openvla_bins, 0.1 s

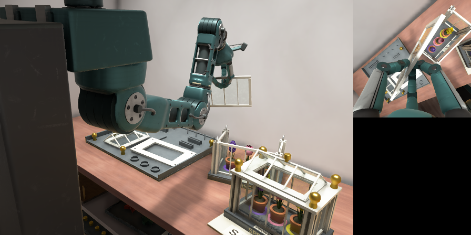R 170 -123 1065, 20 81 55, -29 59 -76, 2, tips 0 -15 152, 5 3 151, -6 4 153. Base. Camera 573, 2 -94 -34

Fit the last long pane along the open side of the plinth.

143 137 125 119 130 131 0 128 128 128 128 128 128 128 128 128 128 128 128
